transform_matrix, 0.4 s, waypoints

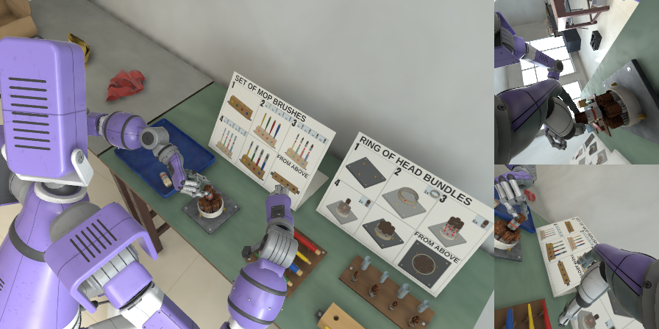R 497 -314 171, 46 10 -88, 59 71 39, 96, tips 15 -12 123, 21 106 124, 4 106 125, -13 107 122. L 434 -75 121, 56 -72 -41, 79 61 0, 10, tips 16 -29 124, 16 -63 125, 7 -45 63, -10 -42 56. Base. Camera 37 -623 1062, 46 43 -78, 69 -72 0
right matrix: -0.661 0.590 0.463 0.497 0.700 0.707 0.098 -0.314 -0.270 0.390 -0.881 0.171; gripper: 0.096; thumb: 0.015 -0.012 0.123; index: 0.021 0.106 0.124; middle: 0.004 0.106 0.125; ring: -0.013 0.107 0.122
left matrix: -0.250 0.793 0.555 0.434 0.326 0.609 -0.723 -0.075 -0.912 0.000 -0.411 0.121; gripper: 0.010; thumb: 0.016 -0.029 0.124; index: 0.016 -0.063 0.125; middle: 0.007 -0.045 0.063; ring: -0.010 -0.042 0.056
base: 0.000 0.000 0.000

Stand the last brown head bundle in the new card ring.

right matrix: -0.664 0.588 0.461 0.497 0.697 0.711 0.097 -0.314 -0.271 0.386 -0.882 0.171
left matrix: -0.250 0.793 0.555 0.436 0.325 0.609 -0.723 -0.075 -0.912 0.000 -0.410 0.110; gripper: 0.000; thumb: 0.017 -0.042 0.120; index: 0.017 -0.051 0.121
base: -0.001 0.000 0.000
